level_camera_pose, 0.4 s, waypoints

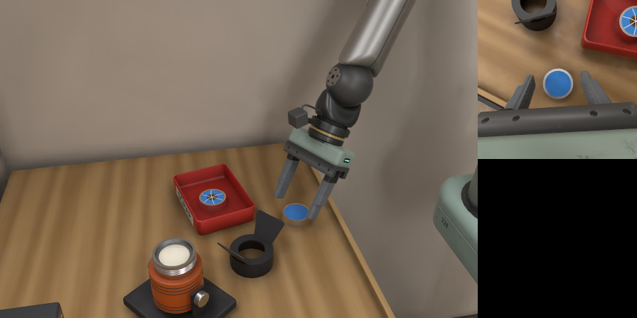R 95 552 688, -38 87 -32, -65 0 76, 68. Camera 591, -1 56 83, 100 1 0
R524638422462587468435500576068

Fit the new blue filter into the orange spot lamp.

R524642422462587468435500576068
